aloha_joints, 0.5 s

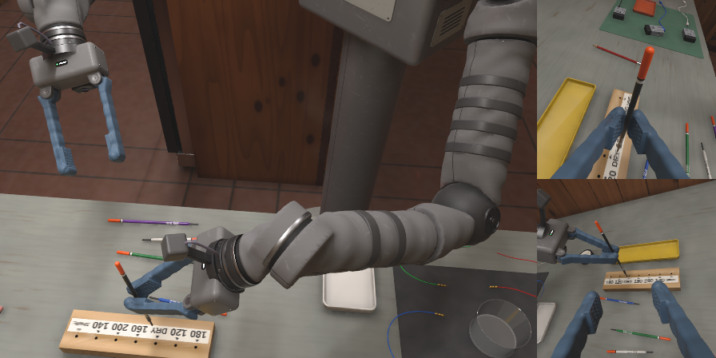R joints 73 34 -67 89 -103 59 -23, 660 -6 249, 32 75 -58, 83 -51 -21, 60. L joints 36 26 -18 90 -144 77 -43, 711 174 148, 60 -56 -57, -65 -75 5, 4. Camera 770 515 728, -44 -50 -75, -75 66 0
[0.629, 0.449, -0.312, 1.563, -2.513, 1.350, -0.751, 0.03, 1.266, 0.597, -1.168, 1.551, -1.800, 1.034, -0.396, 0.48]

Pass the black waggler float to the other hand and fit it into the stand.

[0.616, 0.462, -0.303, 1.551, -2.505, 1.310, -0.791, 0.00, 1.267, 0.597, -1.169, 1.550, -1.800, 1.035, -0.396, 0.48]
